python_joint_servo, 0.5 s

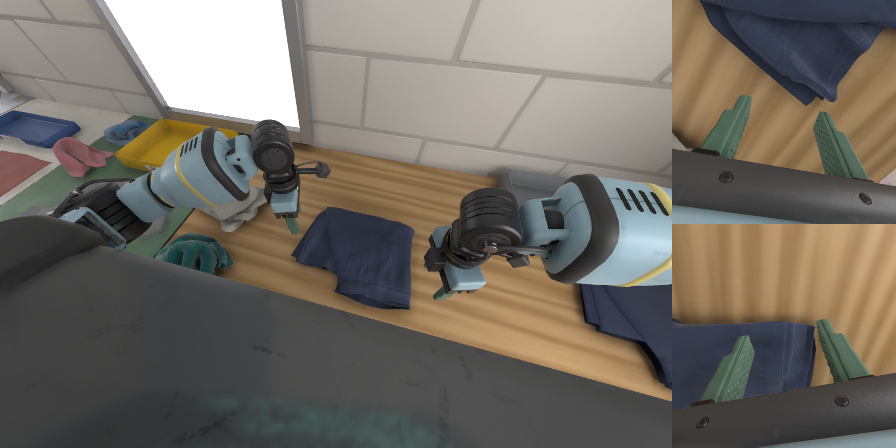R joints 110 38 -106 123 -98 77 -21, 373 -139 912, 0 -1 -100, -95 -30 0, 60. L joints 74 42 -59 112 69 -101 -13, 444 202 915, 0 -5 -100, -95 -30 2, 60. Torso joints 462. Base. Head 15 55. Camera 148 19 1368, 55 15 -82, 26 -97 0
right.servo_j([1.920, 0.655, -1.850, 2.150, -1.717, 1.352, -0.361])
right.gripper.move(0.060)
left.servo_j([1.289, 0.741, -1.024, 1.951, 1.211, -1.768, -0.220])
left.gripper.move(0.060)
torso.move(0.462)
base.move(0.000, 0.000, 0.000)
head.move(0.261, 0.961)

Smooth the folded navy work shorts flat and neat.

right.servo_j([1.901, 0.594, -1.856, 2.168, -1.772, 1.373, -0.170])
left.servo_j([1.193, 0.761, -1.026, 2.193, 1.191, -1.649, -0.133])
head.move(0.259, 0.961)
